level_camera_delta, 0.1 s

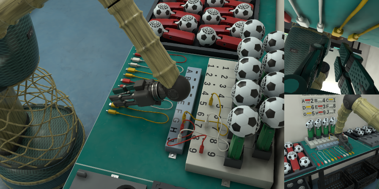R -127 837 782, -88 41 25, -27 0 -96, 24. Camera 889, -4 73 69, 100 5 0

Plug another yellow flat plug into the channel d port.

R500519499500500500498
